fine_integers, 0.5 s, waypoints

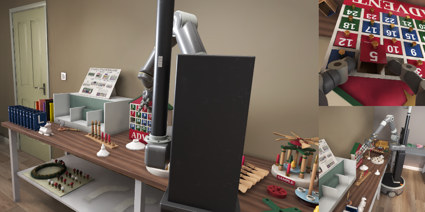R 603 373 274, 58 -6 -81, 11 99 0, 55, tips 0 -40 176, 30 111 168, 0 38 178, -30 115 165. Base. Camera -684 -17 517, 95 27 -16, 28 -96 5
60328,37297,27354,1350,25155,-462,5455,0,-4030,17552,3034,11077,16830,0,3755,17798,-3034,11488,16461,0,0,0

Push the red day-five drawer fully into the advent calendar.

56816,38745,27231,1219,25228,-401,5385,0,-4060,17555,3034,12374,15755,0,3791,17802,-3034,12430,15703,2,0,-1
